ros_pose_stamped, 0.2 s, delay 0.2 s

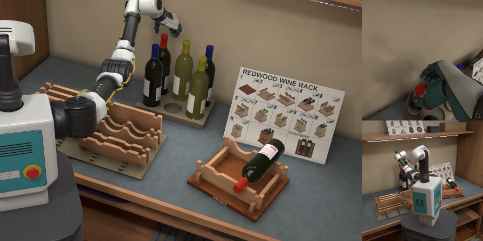R 617 -637 334, 45 2 -89, 4 -100 1, 48, tips 15 16 125, 21 78 125, 4 78 125, -12 78 122, -28 79 109. Base. Camera -1091 -21 1262, 73 -32 -61, -33 -94 10
pose: {position: {x: 0.6172, y: -0.6366, z: 0.3337}, orientation: {x: -0.972, y: -0.022, z: -0.233, w: 0.003}}
gripper: {position: 0.0476}
thumb: {thumb_x: 0.0154, thumb_y: 0.0157, thumb_z: 0.1246}
index: {index_x: 0.0210, index_y: 0.0782, index_z: 0.1255}
middle: {middle_x: 0.0037, middle_y: 0.0784, middle_z: 0.1251}
ring: {ring_x: -0.0122, ring_y: 0.0785, ring_z: 0.1218}
little: {little_x: -0.0278, little_y: 0.0793, little_z: 0.1090}
base: {forward: 0.0000, left: 0.0000, turn_left: 0.000}

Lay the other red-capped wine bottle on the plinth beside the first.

pose: {position: {x: 0.6178, y: -0.6365, z: 0.2756}, orientation: {x: -0.972, y: -0.022, z: -0.233, w: 0.003}}
gripper: {position: 0.0380}
thumb: {thumb_x: 0.0154, thumb_y: 0.0194, thumb_z: 0.1240}
index: {index_x: 0.0210, index_y: 0.0753, index_z: 0.1254}
middle: {middle_x: 0.0038, middle_y: 0.0752, middle_z: 0.1251}
ring: {ring_x: -0.0122, ring_y: 0.0768, ring_z: 0.1218}
little: {little_x: -0.0277, little_y: 0.0787, little_z: 0.1090}
base: {forward: -0.0001, left: 0.0000, turn_left: 0.000}
